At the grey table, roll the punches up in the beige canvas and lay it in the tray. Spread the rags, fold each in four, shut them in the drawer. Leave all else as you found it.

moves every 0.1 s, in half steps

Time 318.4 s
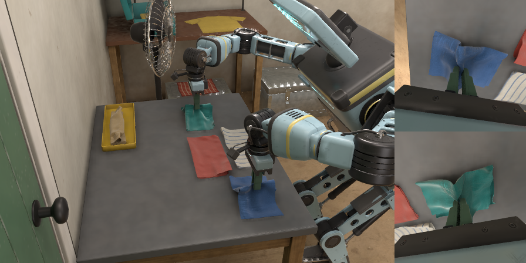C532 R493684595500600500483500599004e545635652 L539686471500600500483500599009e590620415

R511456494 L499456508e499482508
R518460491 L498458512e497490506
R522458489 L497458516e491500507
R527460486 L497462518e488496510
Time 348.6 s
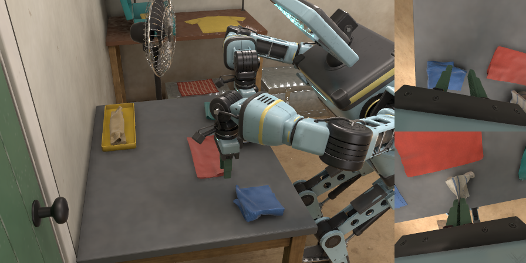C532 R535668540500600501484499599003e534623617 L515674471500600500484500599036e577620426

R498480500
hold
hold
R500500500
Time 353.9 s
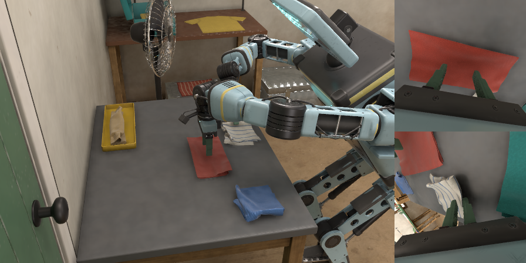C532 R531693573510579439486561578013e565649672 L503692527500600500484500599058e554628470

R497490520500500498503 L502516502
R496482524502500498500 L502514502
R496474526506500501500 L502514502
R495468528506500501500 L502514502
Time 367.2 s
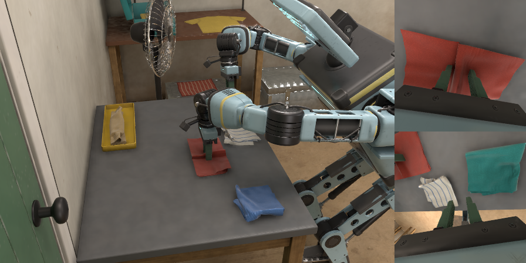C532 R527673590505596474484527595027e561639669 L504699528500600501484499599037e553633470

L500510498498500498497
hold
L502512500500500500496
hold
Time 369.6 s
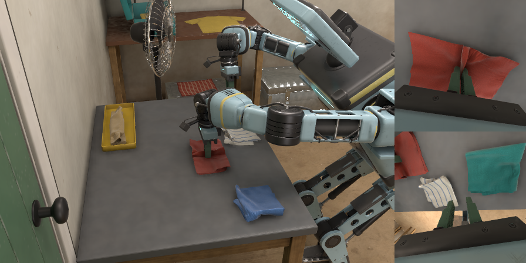C532 R527673590505596474484527595027e561639669 L504699528500600500483500599005e553633470

L502512500500500500497
hold
L502510500
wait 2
L502512500498500498505
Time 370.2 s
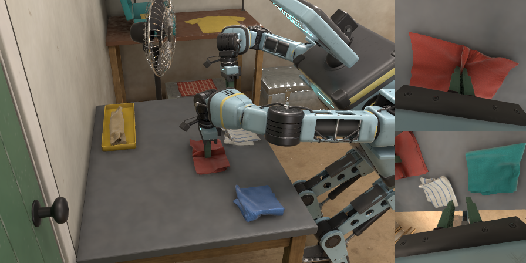C532 R527673590505596474484527595027e561639669 L503699528500600501483499599003e553633470

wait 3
L502510500
hold
hold
L500504500500500500500
L502508500
L502508500500500500504
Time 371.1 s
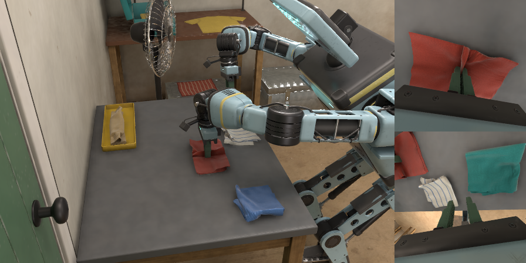C532 R527673590505596474484527595027e561639669 L503699528500600500483500599003e553633470

L502504500
L502496500
L502482500
L502464500
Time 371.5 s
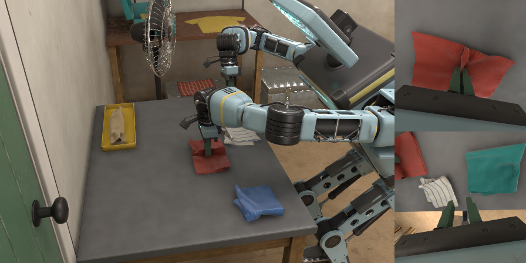C532 R527673590505596474484527595027e561639669 L504696528500600500483500599003e553633470

L502452500
L502448500
L502446500
Re500500500 L506446501e506466501
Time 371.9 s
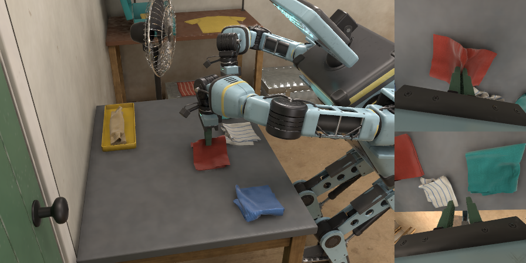C532 R527673590505596474484527595027e561639669 L504685528500600500483500599003e554627469

L512446502
L520446503
L526448502
L528456503
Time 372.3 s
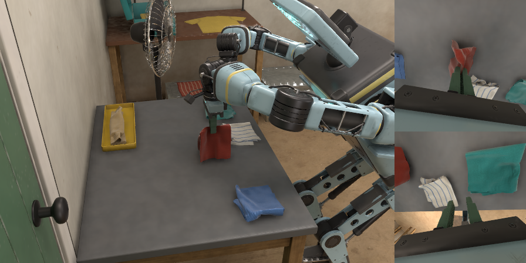C532 R527673590505596474484527595027e561639669 L509673529500600500483500599003e556620468

L530466503
L532480505
L534490506
L534494506e508484487
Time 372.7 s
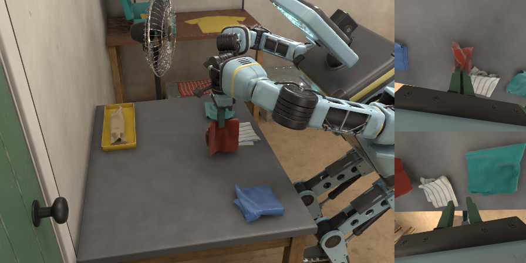C532 R527673590505596474484527595027e561639669 L516669530500600500483500599003e557617465

L538494504
L542496505
L541496507
L543498507
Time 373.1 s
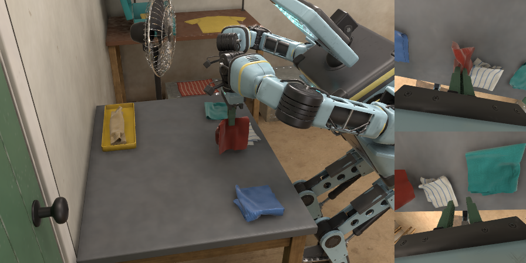C532 R527673590505596474484527595027e561639670 L524668531500600500483500599003e559614462

L543498507
L528498503
hold
L500502500
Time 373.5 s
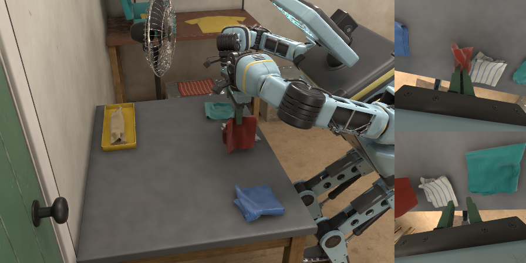C532 R527673590505596474484527595027e561639670 L530668531500600500483500599003e560613460

hold
hold
hold
hold
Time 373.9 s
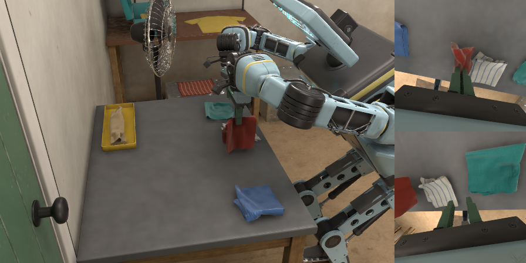C532 R527673590505596474484527595027e561639670 L530668532500600500483500599003e560614460

hold
hold
hold
hold
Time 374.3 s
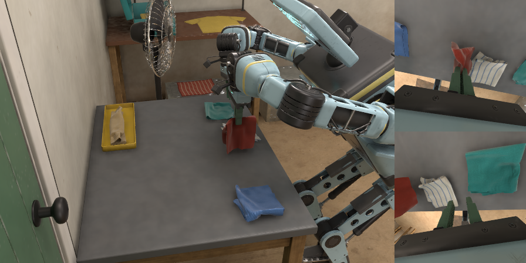C532 R527673590505596474484527595027e561639669 L530668532500600500483500599003e560614460

hold
L500512498502500500500
L501524496504502501500
R500500500 L501530494504502501500e501512484
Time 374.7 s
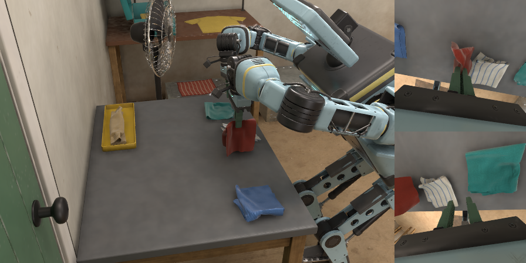C532 R527673590505596474484527595027e561639669 L530671531500600502484498599003e560615459

L503528492506500501500e504510478
L504524487510500502500
L506524479514500502500
L505524472516500503500
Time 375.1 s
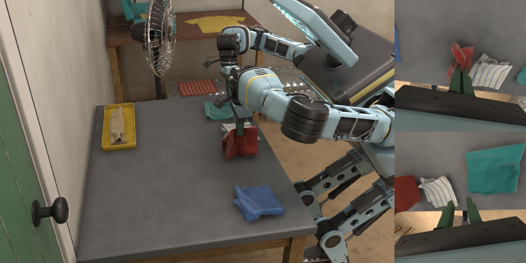C532 R527673590505596474484527595027e561639670 L531677527498599510484490598003e561619452

L505522470516500503500
L507522469516500503500
L508522467518500503500
L508524467520500503500
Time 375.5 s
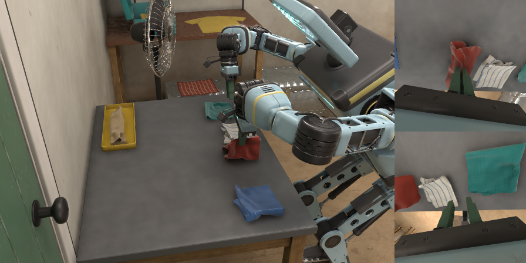C532 R527673590505596474484527595027e561639670 L533682520496597523484477596003e565625439

L508526467520500503500
L506528466520500503500
L508526467520500501500e540534444
L508526467522500504500e543530448
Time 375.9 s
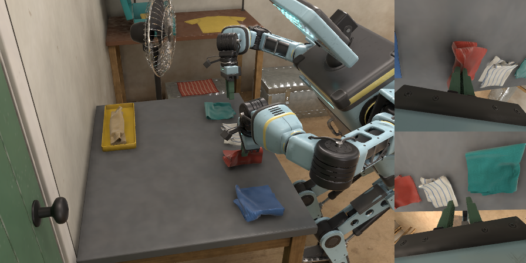C532 R527673590505596474484527595027e561639670 L534687514494593536485464592003e573633426

L505524468522500504500
L505522470520500503500
L505522472518500503500
L504520474516500503500
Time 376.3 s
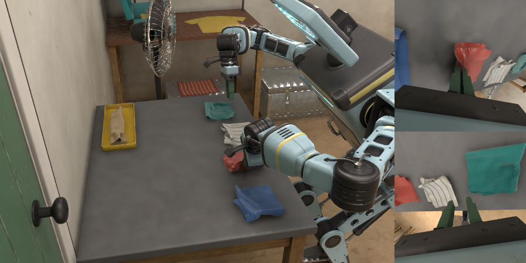C532 R527673590505596474484527595027e561639670 L535692507491586551486448584003e583640416

L506518475516500503500
L506516477516500503500
L503514480516502503500
L500508488
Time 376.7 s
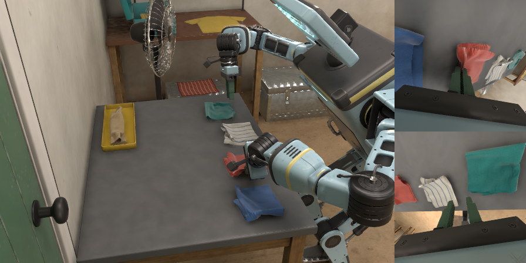C532 R527673590505596474484527595027e561639670 L536696502490579560488439578003e591646411

L501504496
hold
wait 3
L498500500
L496500499 B498500500
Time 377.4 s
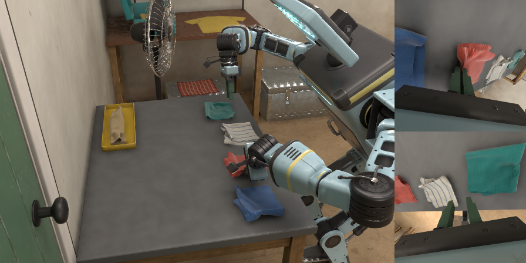C532 R527673590505596474484527595027e561639670 L536696502490579560488439578003e592646410

L492500499 B496500500
L492498499502500500500 B495500500
L490500498 B494500500
L486500498 B493500500
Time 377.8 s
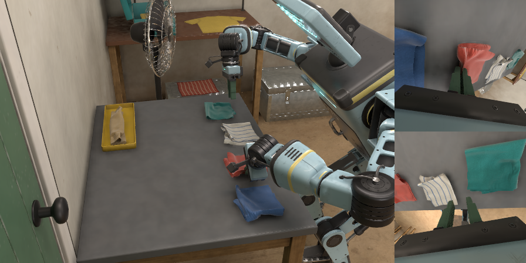C532 R529673590505596474484527595027e563639670 L536696502490579561488438578003e593647411

L484500497 B492500500
L482500497 B491500500
L480500497 B490500500
L478500496 B489500500
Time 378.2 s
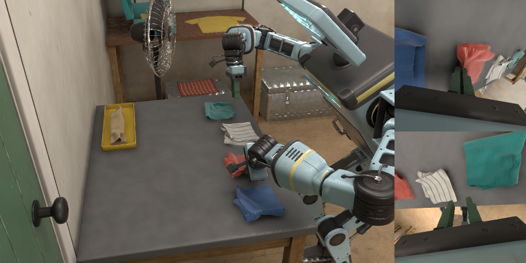C532 R533673591505596474484527595027e567639671 L536696502490579561488438578003e595647413

L476500496 B488500500
L474500496 B487500500
L472500495 B486500500
L472500495e484496511 B486500500
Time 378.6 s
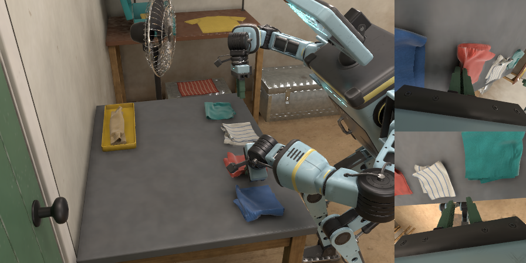C532 R538673592505596474484527595027e573639671 L536696502490579561488438578003e598648416

L470500495 B485500500
L470498495 B485500500
L468500495 B484500500
L468500495 B484500500
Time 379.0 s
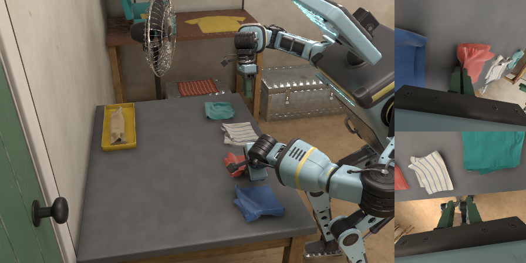C532 R545673593505596474484527595027e579639673 L536696502490579561488438578003e601648420

L468500495 B483500500
L466500494 B483500500
L468500495 B483500500
L466500494 B484500500
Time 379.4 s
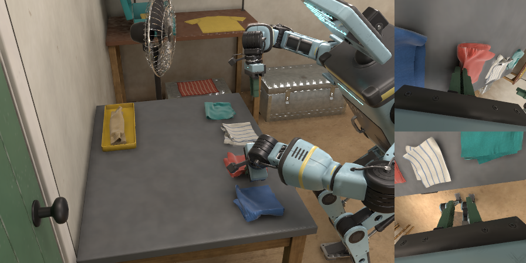C532 R552673594505596474484527595027e587639674 L536696502490579561488438578003e605649424

L468500495 B484500500
L468500495 B484500500
L470500495e481492517 B484500500
L470500495e483496517 B484500500
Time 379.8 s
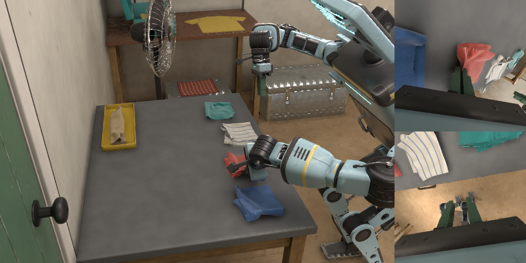C532 R559673595505596474484527595027e594639675 L536696502490579561488438578003e608648429

L470498495e483500517 B485500500
L472500495 B486500500
L472500495 B487500500
L476500496 B487500500
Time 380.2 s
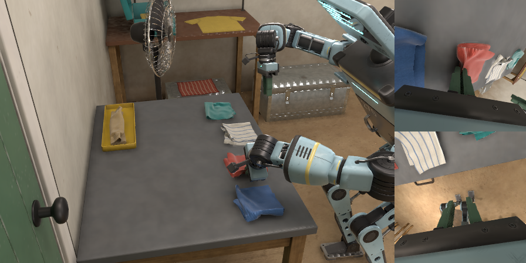C532 R566673596505596474484527595027e600639676 L536696502490579561488438578003e611649434

L478502496 B488500500
L478500496 B489500500
L480500497 B490500500
L482500497 B491500500
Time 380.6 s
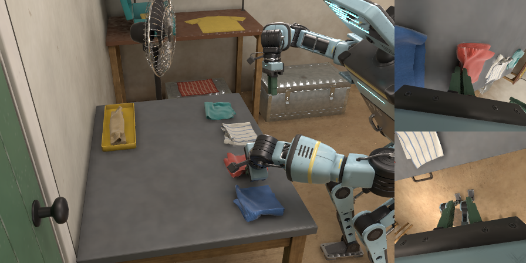C532 R570673597505596474484527595027e605639677 L536696502490579561488438578003e613649438

L486500498 B492500500
L486500498 B493500500
L488500498 B495500500
L492500501 B496500500
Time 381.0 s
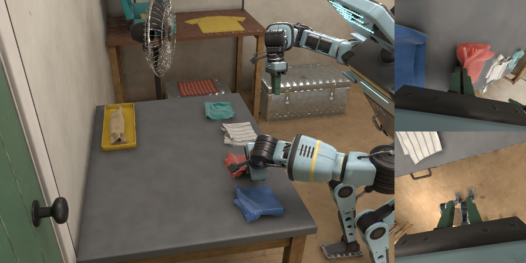C532 R574673598505596474484527595027e608639677 L537696502490579561488438578003e614650441

L494500499 B497500500
hold
hold
L498502500500500498500
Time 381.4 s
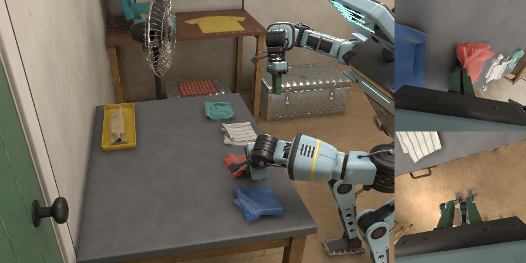C532 R574673598505596474484527595027e609639678 L537696502490579561488438578003e615650442

hold
hold
R505502483500512502500
R508504465499526506500
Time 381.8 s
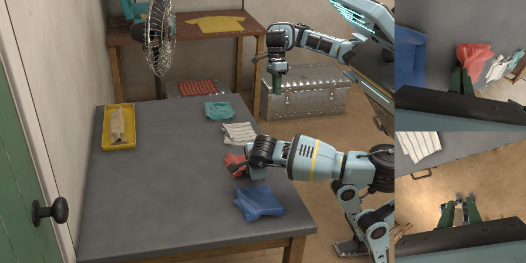C532 R575673596503596473487527596027e608639677 L536696502490579561487438578003e614650442

R511504459499530506500
R511506461499530506500
R509508461499528506500
R509510461499528506500
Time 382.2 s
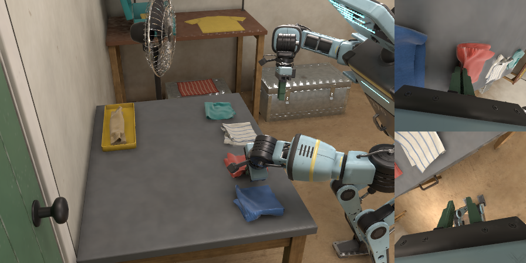C532 R577674589494596473506527596027e604639674 L536696502490579561487438578003e614650442

R507512461499530506500
R507512461497530506500
R509514461497530506500e475492469
R509516461499530506500
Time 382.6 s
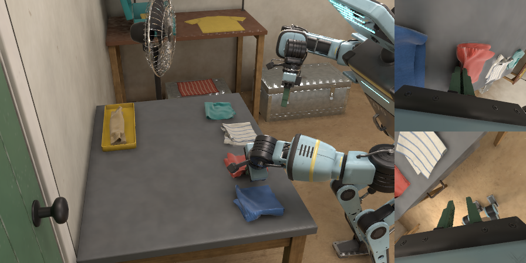C532 R579677579483595475528529591027e599638668 L536696502490579561487438578003e614650442

R507514459499530506500
R507516461499528506500
R507518461499528506500
R507518461499530506500
